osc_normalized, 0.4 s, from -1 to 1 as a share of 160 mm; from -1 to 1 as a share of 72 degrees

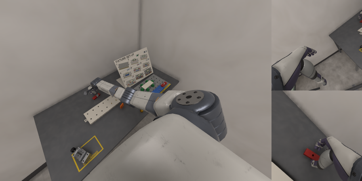R 743 -149 40, 0 0 -100, 98 21 0, 42, tips 15 18 124, 24 75 125, 6 75 125, -10 40 66, -22 39 60. L 332 511 484, 0 0 -100, -100 0 0, 96, tips 15 12 123, 21 -106 124, 4 -106 125, -13 -107 122, -28 -104 102. Base. Head -45 50. Camera 105 -55 720, 45 -45 -77, -71 -71 0

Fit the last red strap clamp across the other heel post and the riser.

[0.005, -0.004, -0.022, 0.000, 0.002, 0.001, 0.13, 0.000, 0.000, 0.000, 0.000, 0.000, 0.000, 0.000, 0.000, 0.000, 0.000, 0.000, 0.000, 0.000, 0.000, 0.000, 0.000, 0.000, 0.000, 0.000, 0.000, 0.000, -1.00, 0.000, 0.000, 0.000, 0.000, 0.000, 0.000, 0.000, 0.000, 0.000, 0.000, 0.000, 0.000, 0.000, 0.000, 0.000, 0.000, 0.000, 0.000, 0.000, 0.000]
